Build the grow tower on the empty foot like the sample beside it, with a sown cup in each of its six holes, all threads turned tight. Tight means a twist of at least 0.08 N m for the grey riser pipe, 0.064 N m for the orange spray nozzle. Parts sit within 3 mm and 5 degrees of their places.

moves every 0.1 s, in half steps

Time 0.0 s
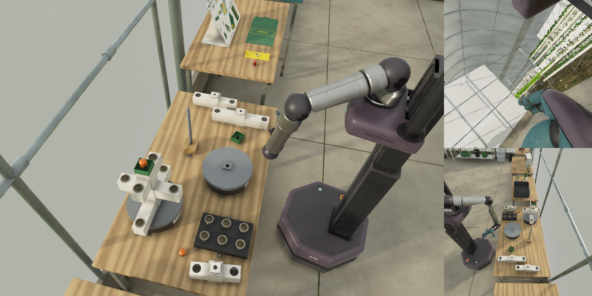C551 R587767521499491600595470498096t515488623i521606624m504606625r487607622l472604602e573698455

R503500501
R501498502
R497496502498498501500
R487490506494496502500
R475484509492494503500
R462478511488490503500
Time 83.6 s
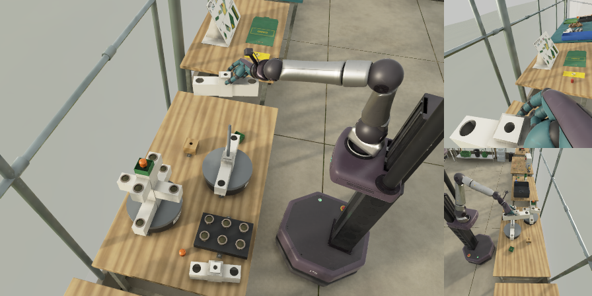C551 R511704502426567505507500600035t514513624i514580626m506545563r490543556l478541551e623646433

R523540357500524500500t501518498i503481497
R525556365500524500500
R524568374501524502500
R522570399500518500500
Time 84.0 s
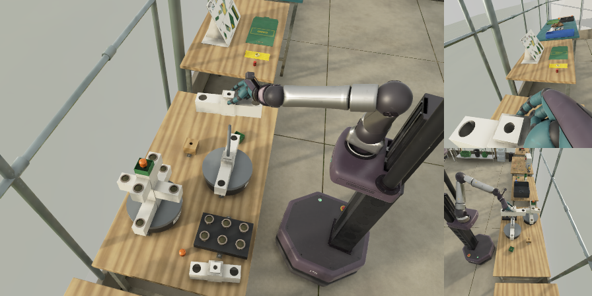C551 R514713481427567515520500598035t514512624i515580626m506545563r490543556l478541551e625652415

R516564427500512500500
R511544459
R507526481500504500500
hold
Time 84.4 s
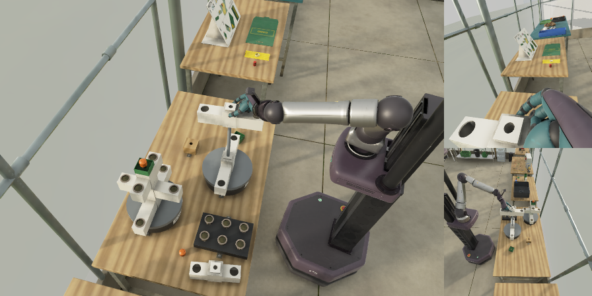C551 R516720474428567518524500597035t514512624i515580626m506545563r490543556l478541551e625657406

hold
hold
hold
R504512499498502504500
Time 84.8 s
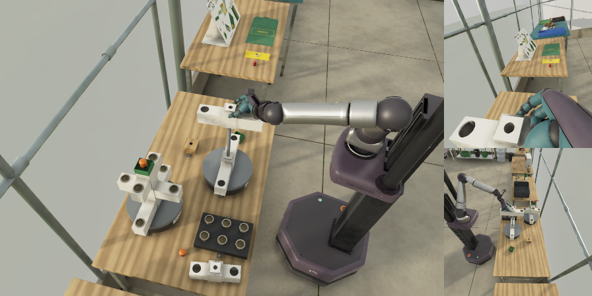C551 R515720474428567518524500597035t514512624i515580626m506545563r490543556l478541551e624658406

R504526499497504509500t503519498i501482497
R504540499
R504550499e480526477
R504568499
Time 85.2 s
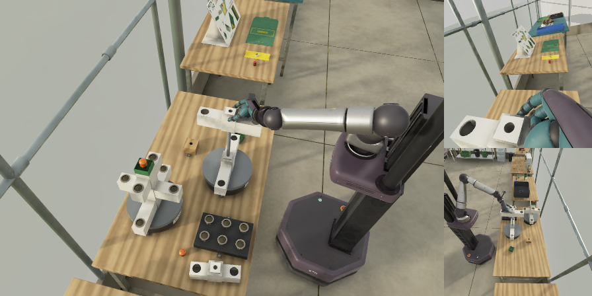C551 R515726474426564519526502597035t515512625i514580626m506545563r490543556l478541551e623661402

R503590501
R503616501
R503632501e442592442
R504642499e441612436
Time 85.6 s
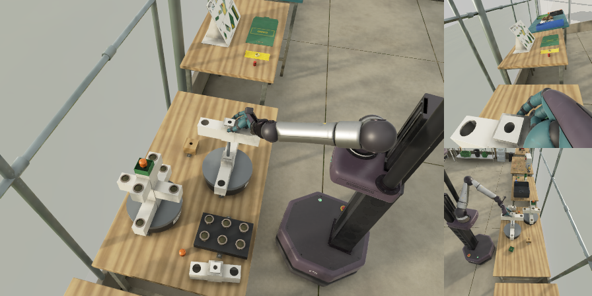C551 R515744474426564519526502597035t514513625i514580626m506545563r490543556l478541551e616670396

R506644501e443622440
R506644501e449630445
R504636502e455624458
R504614502e466604470
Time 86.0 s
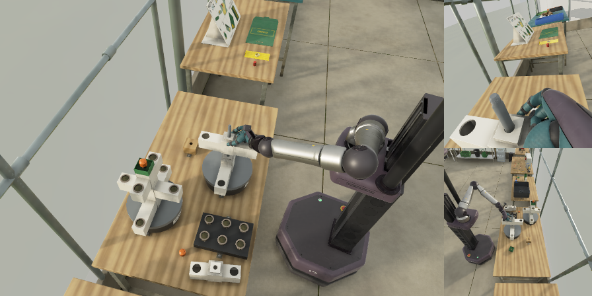C551 R515766474426564519526502597035t514513625i514580626m506545563r490543556l478541551e607690387

R503586501e477580479
R503560501e486558486
R503542501e491544489
R503524501
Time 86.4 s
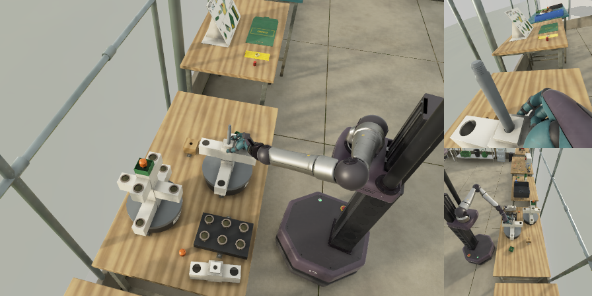C551 R515776474426564519526502597035t514513625i514580626m506545563r490543556l478541551e604701384

R503512501
hold
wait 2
R503500501500498500500
R503500501500496500500
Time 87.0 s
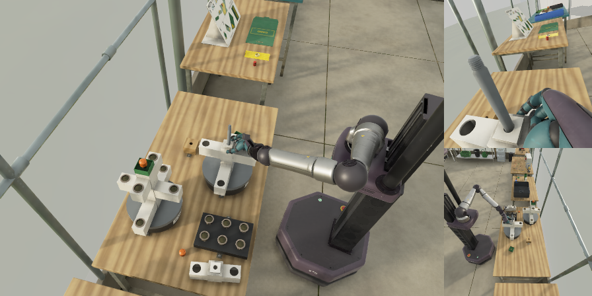C551 R515777474426564519526502597035t515513625i515580625m506545563r490543556l478541551e604703384

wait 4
Rt501509499i501491499
R501498502t500499500i500499500
Rt500498500i500502500
Rt500496500i500504500
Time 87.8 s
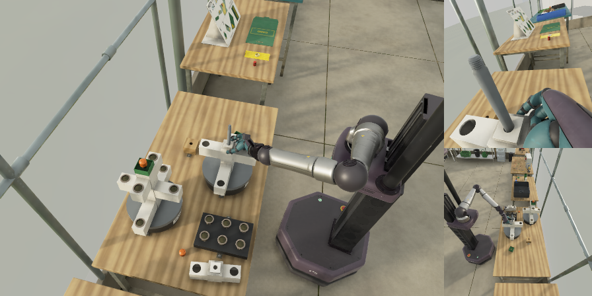C551 R515777474425564518524502597037t515511625i515582625m506545563r490543556l478541551e604703384

Rt500491500i500510500m500499503r500499502l500499501
Rt500490500i500511500m500499506r500497503l501497503
Rt500494500i500507500m500500507r500498506l501498505
Ri500502500m500500506r500499504
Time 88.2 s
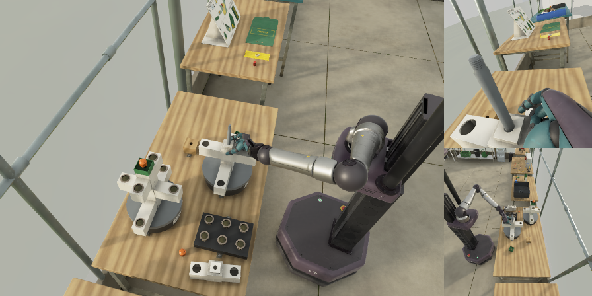C551 R515777474425564517524502597052t515501625i515593626m506544568r490540560l479539554e604702384

R507496500m500500505l500500502
R521486496499500498500m500500504r500500502l500500502
R539472491501500497500r500500502
R559458487501500494500r500500502
